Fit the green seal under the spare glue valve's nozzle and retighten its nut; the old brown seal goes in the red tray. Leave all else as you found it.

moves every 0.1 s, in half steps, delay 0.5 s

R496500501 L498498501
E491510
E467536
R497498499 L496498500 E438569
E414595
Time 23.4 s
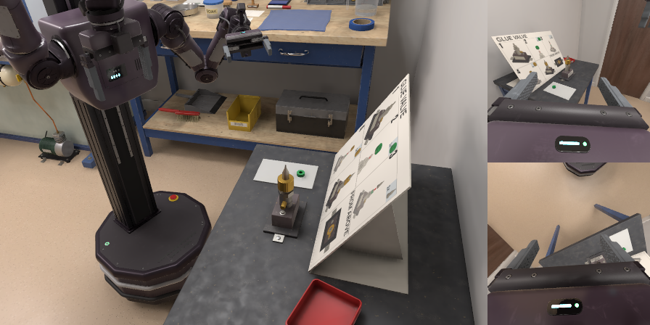C537 R432589439500600500567500574110e363529473 L498608522515507401401506485110e450658623

E405605
E416593
E443563
hold
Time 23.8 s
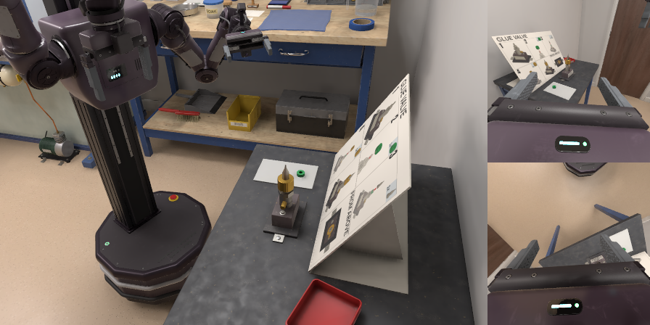C537 R432589439500600500567500574110e363529473 L498608522515507401401506485110e450658623

hold
hold
hold
hold
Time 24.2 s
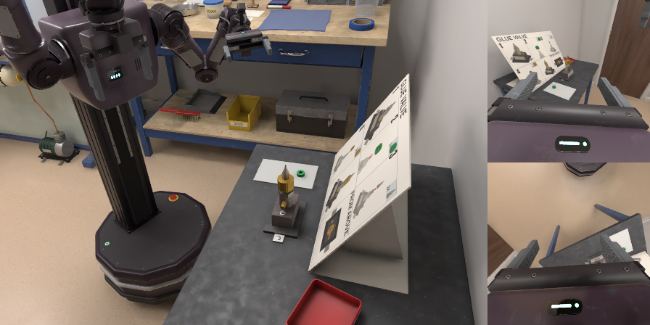C537 R432589439500600500567500574110e364529473 L498608522515507401401506485110e450658623

hold
hold
B504499500
B511497500
B521495500
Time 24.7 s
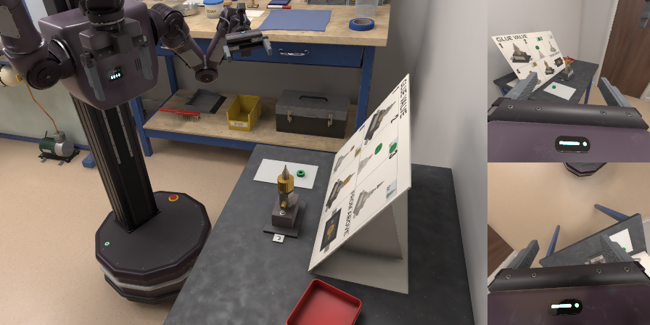C537 R432589439500600500567500574110e364529473 L498608522515507401401506485110e450658623

B530493500
B538491500
B544490500
B549489500
B552488500
B553488500
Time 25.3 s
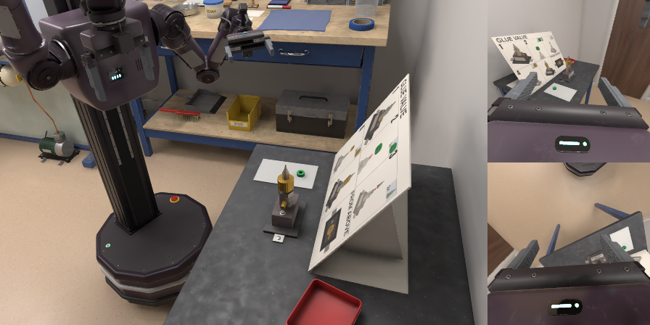C537 R437589432500600500567500574110e369529466 L503608516515507401401506485110e456658616

B553488499
B551488499
B547489500
B542490500
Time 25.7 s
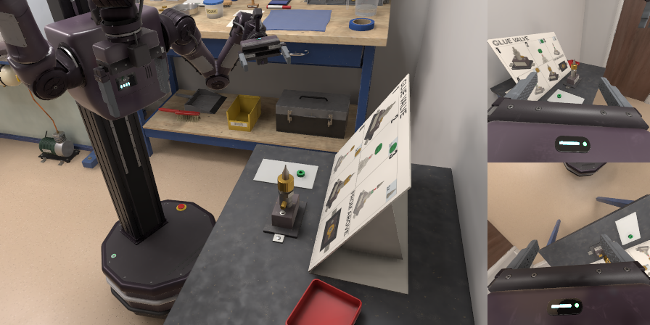C537 R448589417500600500567500574110e381529448 L514608500515507401401506485110e468658598

B535492500
R495498503 B527494500
B518496500
B508498500
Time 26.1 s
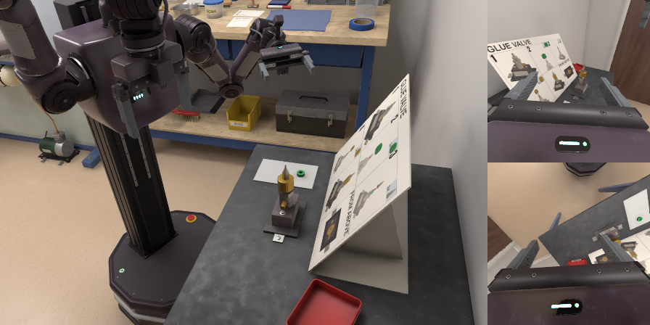C537 R463589395500600500567500574110e394529430 L529608478515507401401506485110e481658579

hold
hold
hold
hold
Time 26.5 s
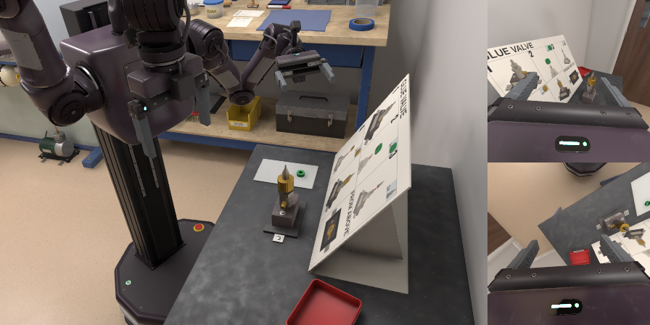C537 R470589384500600500567500574110e401529419 L536608468515507401401506485110e488658569

hold
hold
hold
R513510513500496500492 L500508500510500503485
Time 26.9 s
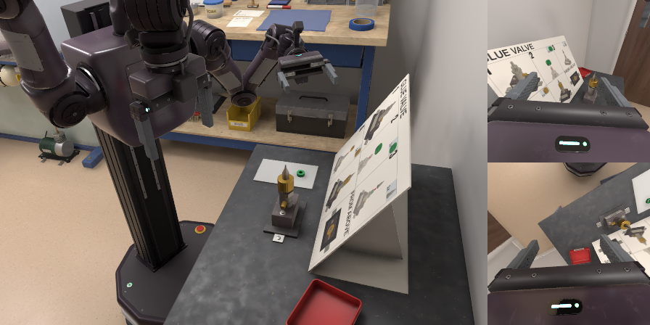C537 R469588385500600500567500574110e401529419 L535608468515507401401506485110e488658569

R531524526500494500478e517506496 L507518498523498506460
R552538538500490500500e523510491 L514530496535498508460
R564546548500488500464e537516484 L515538497544496510460e581408547
R570552553501486498500e547522482 L517540499548496511500e585382548
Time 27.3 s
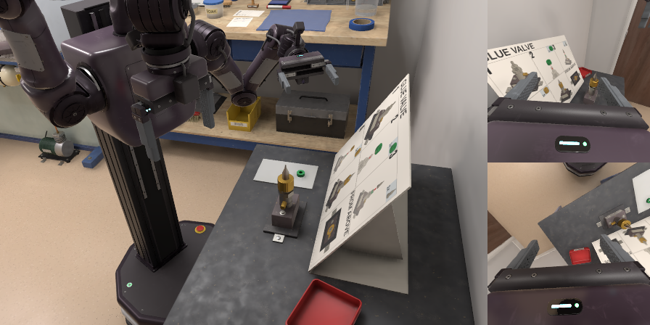C537 R470589385500600500567500574110e401529419 L536608468515507401401506485110e488658568

R572552555500484497461 L516540500549496513460e583362541
R570552553500486497500 L514538502548494511460e567340538
R570552553501486498486 L512532502542494509467e547328529
R572554555501484498500 L507524504530496507500
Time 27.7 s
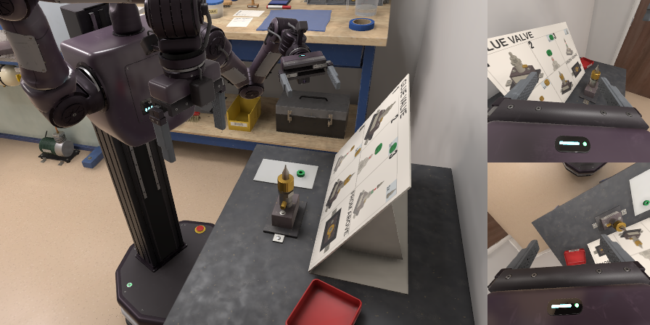C537 R481597392499600500562501579099e407531417 L539614467515532406401503485098e502645576

R570552553500486497500 L505514504520498504500
R567550551498486499500 L500506503512498502500
R559546544498488499500
R537542528501492498500
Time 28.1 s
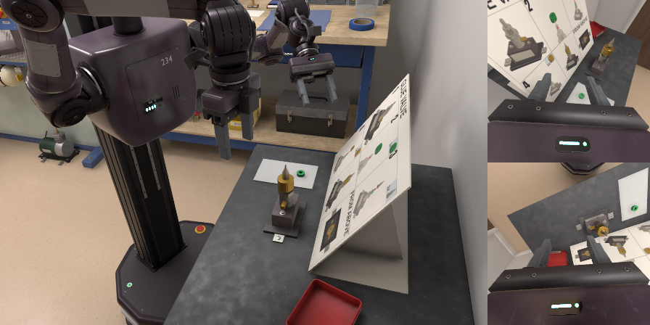C537 R497609404499600500552500585056e419536415 L543623467515563424402500481040e517612583

R514534512
R500520503e512522489
L496498499
hold
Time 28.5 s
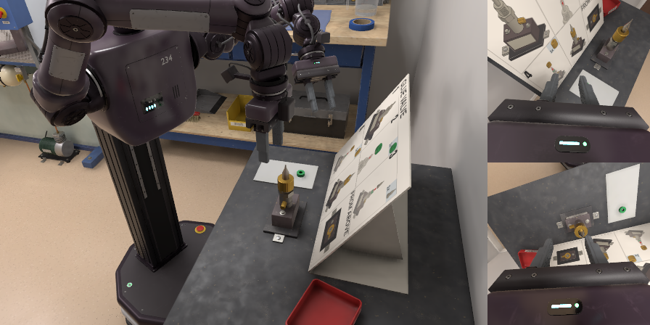C537 R513620415499600499543501590056e434543420 L544625467514571431402500480036e518598584

hold
R497498500
hold
L494498500
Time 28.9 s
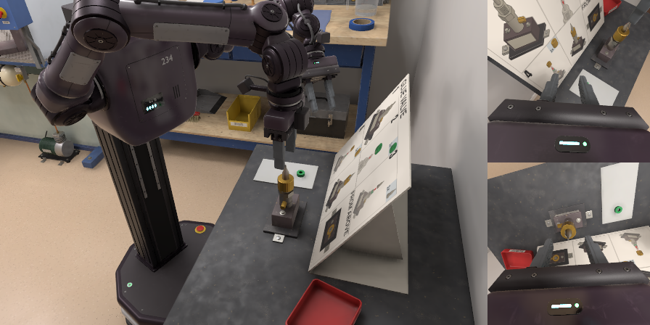C537 R515625417500600500542500591056e436547418 L544625467514571431402500480036e518598584

hold
hold
hold
R496518499
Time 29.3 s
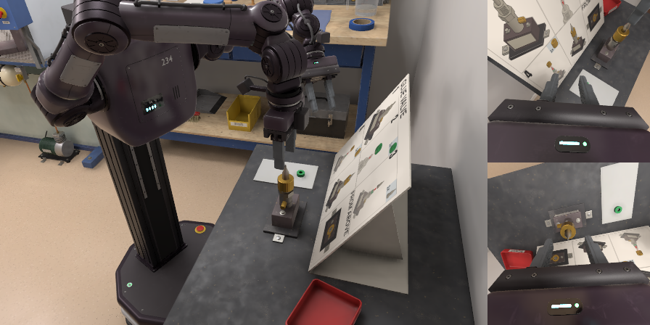C537 R515625417500600500542500591056e436547418 L544625467514571431402500480036e518598584

R496536499
R497544497 L496498499
R498546499
R497546500
R496544502
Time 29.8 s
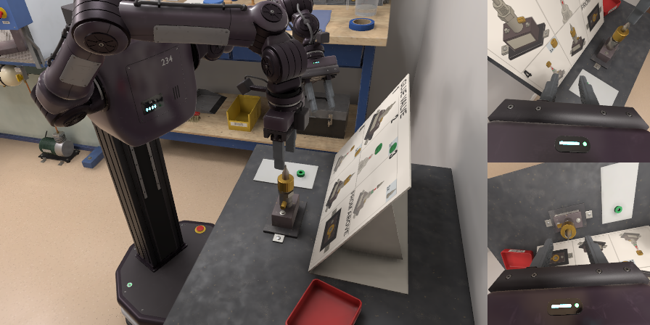C537 R515625417500600500542500591056e437548417 L544625467514571431402500480036e518599584

R496538499
R496528499e512522489
R497514500e509518492
hold
